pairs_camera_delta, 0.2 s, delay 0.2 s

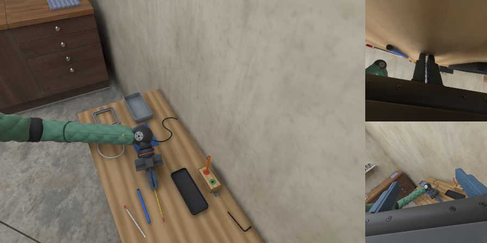R -59 225 338, 17 -68 72, 93 35 11, 110. L -117 262 1030, 24 97 -10, 95 -21 24, 5. Camera 956, 3 -67 -74

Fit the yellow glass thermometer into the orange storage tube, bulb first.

R: position x=+0 y=+0 z=+0 rotation rx=+0.0 ry=+0.0 rz=+0.0 | L: position x=+12 y=-34 z=-35 rotation rx=+5.3 ry=+5.7 rz=+1.6 grip=+1
